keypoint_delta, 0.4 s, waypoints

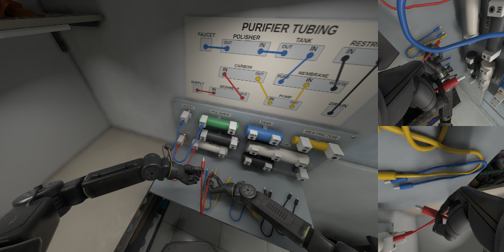R 100 652 298, -60 -8 80, -59 72 -37, 0, tips 15 30 91, 16 44 92, 6 37 59, -8 34 53, -18 33 48. L 61 466 236, 99 -13 -3, -13 -98 -12, 0, tips 15 -33 90, 16 -46 92, 6 -38 52, -9 -36 47, -18 -35 43. Base. Head 0 44. Camera 745, 0 69 72, 100 0 0

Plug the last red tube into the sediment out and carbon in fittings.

R552492543462463460471481471t502517490i504484488m500500496r500500497l500500497 L479591555485453512493451504t506473476i508528473m500500500r500501499l500500500 B500500500 E500500
